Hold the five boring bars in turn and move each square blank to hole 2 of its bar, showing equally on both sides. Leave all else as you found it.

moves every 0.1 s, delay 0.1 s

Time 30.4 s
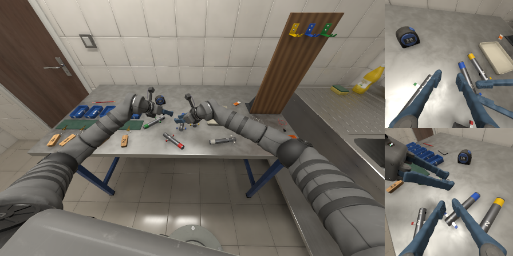C546 R483628389437564544556499583017e588587303 L467627407535570563592487463040e394603307 E511546

R558500486498488499500 L557501525496479495500e536456551
R558503487498488499500 L554503526497479495500e538444552
R559505488499489500500 L552505527497479495500e547446547
R552510490499490500500 L544509527498480495500e551459537
R541513493499491500500 L536510526498483495500e551473526
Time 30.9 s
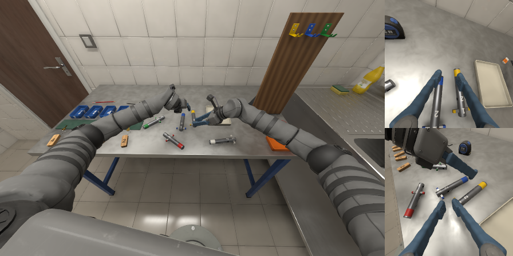C546 R509629383431565532542500591017e606586295 L492628418520571567597478494040e413583328 E511546

R524512496 L522509518499489496500e535487515
R511506498500497500500 L511505509
L503502502500498499500
hold
hold
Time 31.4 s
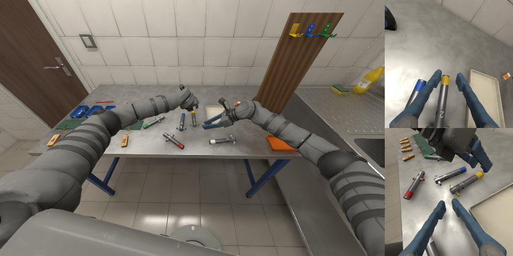C546 R517632382429565527536500593017e608587293 L499631424514571569596474507040e422580331 E511546

hold
hold
hold
L500513504499500500495e503499501
L500525508499501500493e507498502
L501528508e508498502
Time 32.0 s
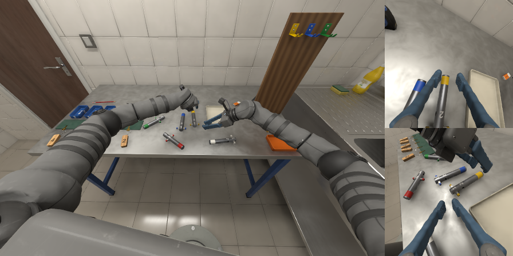C546 R517632382429565527536500593017e608587294 L500633425514572568596474508040e423580332 E511546

L501520505e506498502
R500500500 L501510502
hold
hold
hold
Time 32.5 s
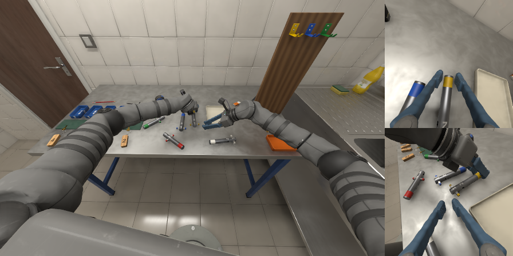C546 R517632382429565527536500593017e608587293 L500640426514572568596474507033e425579332 E511546

L500500500500500500479
hold
hold
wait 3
L504500498500503500500
L511500494500509500500
